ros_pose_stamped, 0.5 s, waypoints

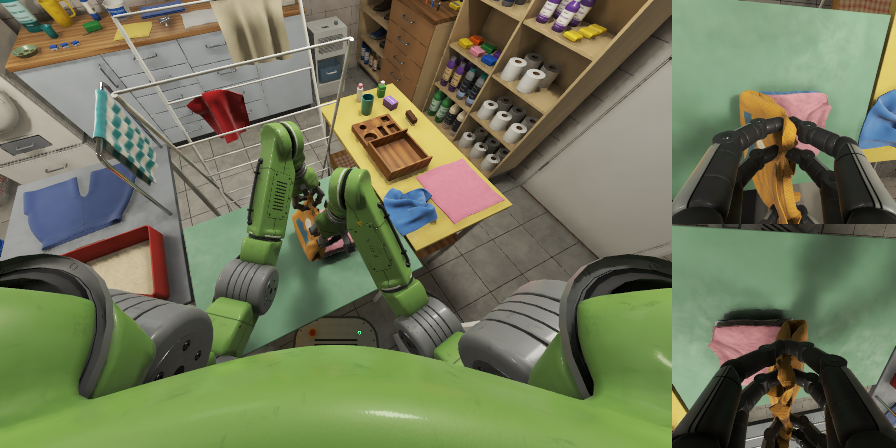R 368 27 1007, 5 22 -97, -43 88 18, 0, tips 18 -4 147, 18 5 147, -18 11 144, -18 -7 144. L 491 84 1007, 6 -13 -99, 40 -90 14, 0, tips 19 9 144, 18 -6 143, -18 -11 144, -18 7 144. Base. Head 0 62. Camera 97 0 1599, 47 0 -88, 0 -100 0
right_pose: {position: {x: 0.3676, y: 0.0272, z: 1.0066}, orientation: {x: -0.218, y: 0.969, z: 0.102, w: 0.049}}
right_gripper: {position: 0.0000}
right_thumb: {thumb_x: 0.0184, thumb_y: -0.0037, thumb_z: 0.1466}
right_index: {index_x: 0.0184, index_y: 0.0055, index_z: 0.1474}
right_middle: {middle_x: -0.0184, middle_y: 0.0112, middle_z: 0.1445}
right_ring: {ring_x: -0.0184, ring_y: -0.0066, ring_z: 0.1443}
left_pose: {position: {x: 0.4913, y: 0.0838, z: 1.0072}, orientation: {x: 0.975, y: 0.208, z: 0.016, w: 0.070}}
left_gripper: {position: 0.0000}
left_thumb: {thumb_x: 0.0186, thumb_y: 0.0093, thumb_z: 0.1445}
left_index: {index_x: 0.0184, index_y: -0.0064, index_z: 0.1427}
left_middle: {middle_x: -0.0184, middle_y: -0.0106, middle_z: 0.1440}
left_ring: {ring_x: -0.0184, ring_y: 0.0071, ring_z: 0.1440}
base: {forward: 0.0000, left: 0.0000, turn_left: 0.000}
head: {pan: 0.001, tilt: 1.083}

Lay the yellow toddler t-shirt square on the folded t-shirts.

right_pose: {position: {x: 0.3802, y: -0.0001, z: 0.9860}, orientation: {x: -0.218, y: 0.969, z: 0.110, w: 0.046}}
right_thumb: {thumb_x: 0.0189, thumb_y: 0.0218, thumb_z: 0.1297}
right_index: {index_x: 0.0184, index_y: -0.0315, index_z: 0.1206}
right_middle: {middle_x: -0.0184, middle_y: -0.0195, middle_z: 0.1261}
right_ring: {ring_x: -0.0184, ring_y: 0.0233, ring_z: 0.1249}
left_pose: {position: {x: 0.5042, y: 0.0562, z: 0.9858}, orientation: {x: 0.977, y: 0.210, z: 0.010, w: 0.041}}
left_thumb: {thumb_x: 0.0181, thumb_y: -0.0106, thumb_z: 0.1338}
left_index: {index_x: 0.0184, index_y: 0.0202, index_z: 0.1266}
left_middle: {middle_x: -0.0184, middle_y: 0.0185, middle_z: 0.1270}
left_ring: {ring_x: -0.0184, ring_y: -0.0217, ring_z: 0.1266}
base: {forward: -0.0001, left: 0.0000, turn_left: 0.000}
